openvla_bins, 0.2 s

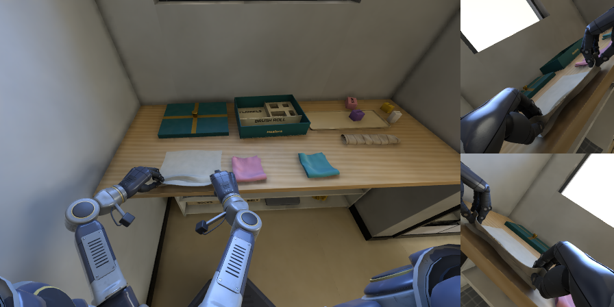R -54 109 630, -23 14 96, -27 -96 8, 0, tips 16 46 121, 21 57 126, 4 54 124, -12 51 122, -28 53 110. L -263 104 639, 27 23 94, -37 92 -12, 0, tips 15 -43 123, 21 -55 126, 4 -53 125, -12 -49 121, -27 -51 109. Base. Camera 1415, 0 -67 -74

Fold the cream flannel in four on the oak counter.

127 121 133 136 120 131 0 128 128 128 128 128 128 128 128 128 128 128 128 128 128 128 127 121 133 126 131 131 1 128 128 128 128 128 128 128 128 128 128 128 128 128 128 128 128 128 128
